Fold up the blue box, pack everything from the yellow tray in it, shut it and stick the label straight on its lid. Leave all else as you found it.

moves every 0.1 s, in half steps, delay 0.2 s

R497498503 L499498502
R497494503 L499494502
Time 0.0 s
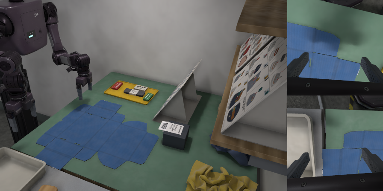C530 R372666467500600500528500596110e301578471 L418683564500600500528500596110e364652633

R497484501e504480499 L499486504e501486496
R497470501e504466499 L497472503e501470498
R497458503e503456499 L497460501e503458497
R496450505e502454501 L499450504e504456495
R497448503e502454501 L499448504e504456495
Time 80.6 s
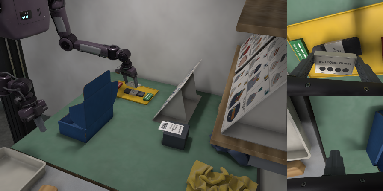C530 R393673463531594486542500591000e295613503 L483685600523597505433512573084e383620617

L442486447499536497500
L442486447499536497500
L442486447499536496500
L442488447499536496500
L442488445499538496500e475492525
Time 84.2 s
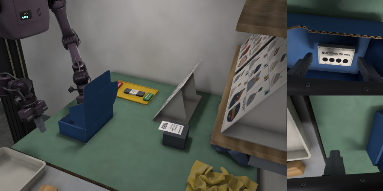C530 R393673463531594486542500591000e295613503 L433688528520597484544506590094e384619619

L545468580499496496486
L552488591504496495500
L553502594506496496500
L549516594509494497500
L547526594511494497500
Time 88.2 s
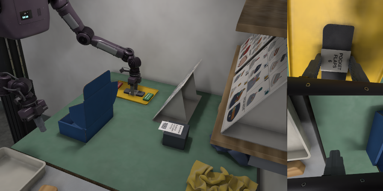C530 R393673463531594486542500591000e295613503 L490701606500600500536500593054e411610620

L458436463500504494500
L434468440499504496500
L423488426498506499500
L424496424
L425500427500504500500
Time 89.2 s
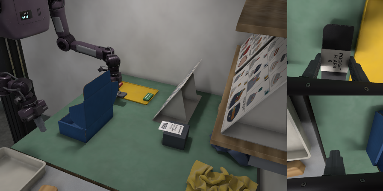C530 R393673463531594486542500591000e295613503 L458687573506600497542500591054e380620616

L456454416493500496500
L458462412493500496500
L457476408494500498500
L456488410495500503500
L455494407
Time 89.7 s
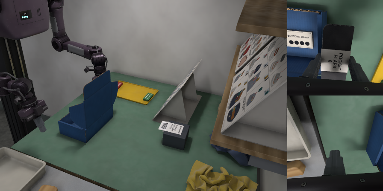C530 R393673463531594486542500591000e295613503 L444676546511599491542504591054e376620613

L453496406497502503500
L453496406497502503500
L453496406497500503500
L453498406497500503500
L456506412497500503500
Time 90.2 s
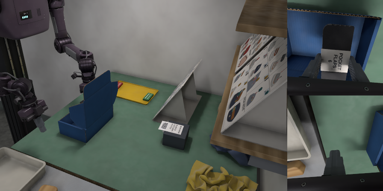C530 R393673463531594486542500591000e295613503 L433676522508599489542506590054e382620604

L467540434504500506500e537488447
L480574460512500508500
L491590482514500509500
L496590499512500508500
L498570506507500504500
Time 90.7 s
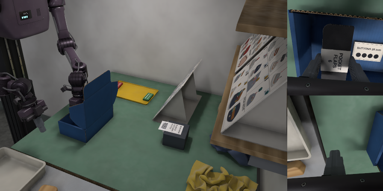C530 R393673462531594486542500591000e295613503 L425690505502600497542502591054e392617589

L501544504
L499520504
L499506504
hold
hold
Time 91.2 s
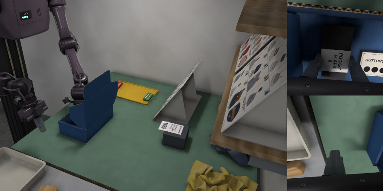C530 R393673463531594486542500591000e295613503 L425702506500600500542500591054e395614584

hold
hold
L499498504
hold
L498498506
L499498504
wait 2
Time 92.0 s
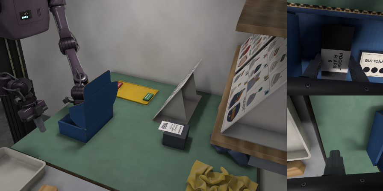C530 R393673463531594486542500591000e295613503 L425702506500600500542500591054e394615584

L499498502500500500514
L499498502500500500510
hold
hold
hold
hold
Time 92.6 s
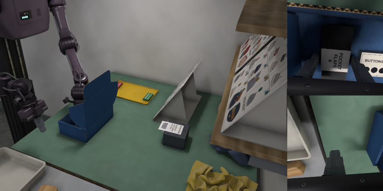C530 R393673463531594486542500591000e295613503 L425702506500600500542500591065e394614584

L499476502496500499500
L499438502491500495500
L501418504482500490500
L499420508473500487500
L507428523471500486500
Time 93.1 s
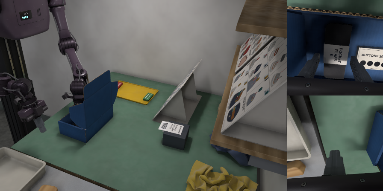C530 R393673463531594486542500591000e295613503 L425688506505599490542507591064e391617592

L520438547477500486500
L532456570485500487540
L541480587495500490540e489500572
L545494599503500492540e490496562
L546500602506500494540e486494554
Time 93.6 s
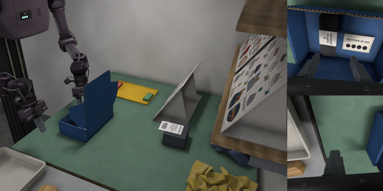C530 R393673463531594486542500591000e295613503 L432677520516596476543515589064e385620614

L547500600506498494540e484492549
L545500599506498494536e485490546
L543502599506498494500e489490545
L545508599506498494500e496488545
L545518599509500499500e499490529
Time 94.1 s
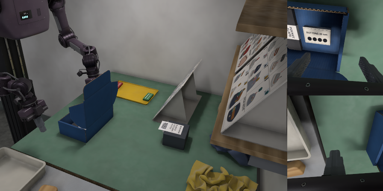C530 R393673463531594486542500591000e295613503 L445677548522596481543508590110e381617629

L544528597515500505500e503498503
L543534592517498512500e510504482
L544536588516498514500e523506474
L554534579512500515500e540504475
L570526569509500511500
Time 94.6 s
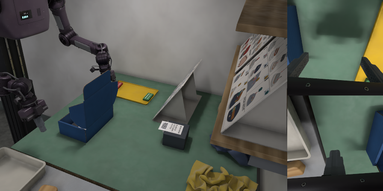C530 R393673463531594486542500591000e295613503 L458685574516598493542499591110e383617630

L585516556
L596508542498498493500
L602502534494498485500
L602500530494500481500
L602500528494500481500
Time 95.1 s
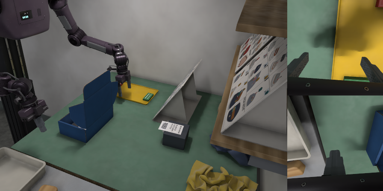C530 R393673463531594486542500591000e295613503 L482690588515599495542499591110e400613628

L601500527492500480500
L587498523491500482500
L563498519490502484500
L535498509491502489500
L511498504
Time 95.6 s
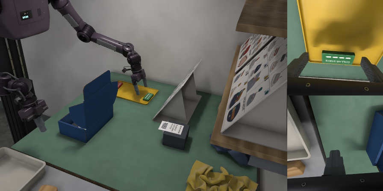C530 R393673463531594486542500591000e295613503 L507690595530594487542499591110e412607628

hold
hold
hold
hold
hold
L496498499
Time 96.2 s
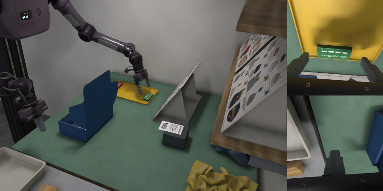C530 R393673463531594486542500591000e295613503 L509690595532593485542500591110e413607628

hold
L496498499
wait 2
L506524494
L515550488500498500500
L515548488
L511530493
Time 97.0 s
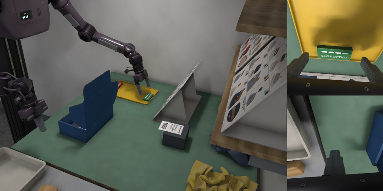C530 R393672463531594486542500591000e295613503 L510694595532593485542500591110e416606624

L503514497
hold
hold
L497496501501500498460
L498498499500500500460
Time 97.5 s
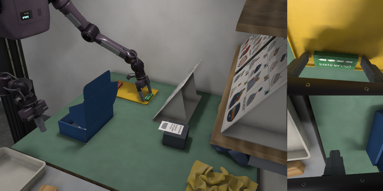C530 R393672463531594486542500591000e295613503 L512701593532593485542500591110e419605620

L498498499500500500460
L498498499500500500460
L497498501500500500460
L497498501500500500490
L493492502500500500490
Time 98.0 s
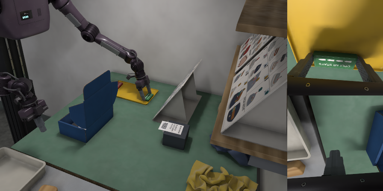C530 R393673463531594486542500591000e295613503 L512701593532593485542500591088e419605620

L480462504502498501490
L463432504506498502500
L437432494506500502500
L418452479506500502500
L408470467
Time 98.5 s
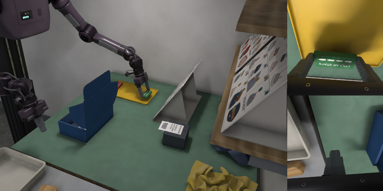C530 R393672463531594486542500591000e295613503 L504690593532594488541498591087e409609629

L406478460503500503500
L406480460
L406482460
L405482462499500504500
L403482462
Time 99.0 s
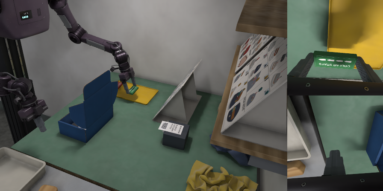C530 R393673463531594486542500591000e295613503 L481684584530595491541496591087e391613635

L406482458497502503500
L411482451496502505500
L424484437494502504500
L437486422492504504500
L449488412492504506500e503512472
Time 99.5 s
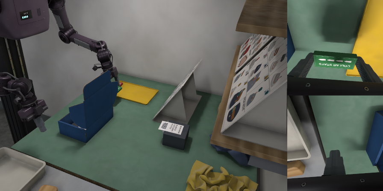C530 R393672463531594486542500591000e295613503 L456679572527596488542499591087e377615637

L460490405492502506500e513514462
L464494404492504506500
L465496402494504506500
L467494403494502504500
L469494403494502504500
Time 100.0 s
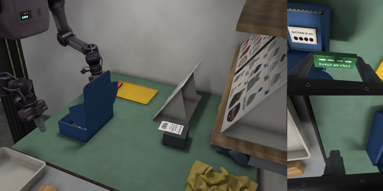C530 R393673463531594486542500591000e295613503 L443676544521596480545509589087e380618626

L469496403494502504500
L469496403494502504500
L468496405496502505500
L470500408496502505500
L474526420499500497500
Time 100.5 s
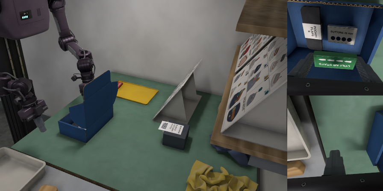C530 R393673463531594486542500591000e295613503 L436676519517596476545514588087e386620610

L480554441504498489500
L490574472508494482500
L497580495512492477500
L502566507509494480500
L502544507
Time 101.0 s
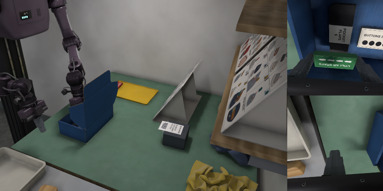C530 R393673462531594486542500591000e295613503 L431689502525595481544506590087e399616598

L498522506501498498500
hold
hold
hold
hold
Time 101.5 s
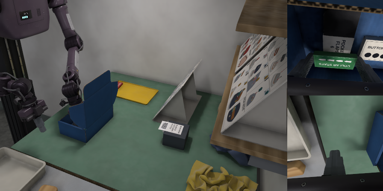C530 R393673463531594486542500591000e295613503 L431697503532594485542500591087e400616596

hold
hold
L499500504
hold
L501498504
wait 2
L497500501500500500514
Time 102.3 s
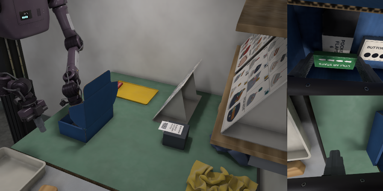C530 R393673463531594486542500591000e295613503 L431697503532594485542500591087e400616596

L497498501500500500510
L499498502
hold
hold
hold
L497478501497502503500e505500510
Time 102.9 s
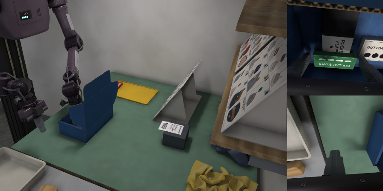C530 R393673463531594486542500591000e295613503 L431697503532594485542500591097e400616596

L497438501491506514500
L502412513489508522500
L511412535489508522500
L522432562492504516500
L530466588498500506500
